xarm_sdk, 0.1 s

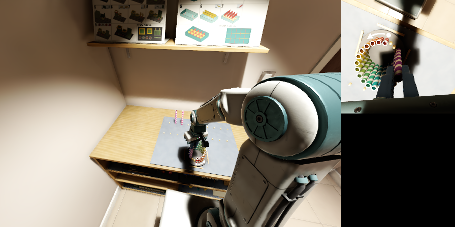R 385 112 986, 1 0 -100, -50 87 -1, 12. Base. Camera 6 167 1550, 73 15 -66, 20 -98 0
arm.set_servo_cartesian([385.0, 112.0, 986.0, -179.6, 0.1, -150.1])
arm.set_gripper_position(92)
base.move(0.0, 0.0, 0.0)

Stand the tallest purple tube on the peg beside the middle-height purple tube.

arm.set_servo_cartesian([388.4, 110.7, 985.9, -179.6, 0.1, -150.1])
arm.set_gripper_position(76)
base.move(-0.2, 0.0, 0.0)
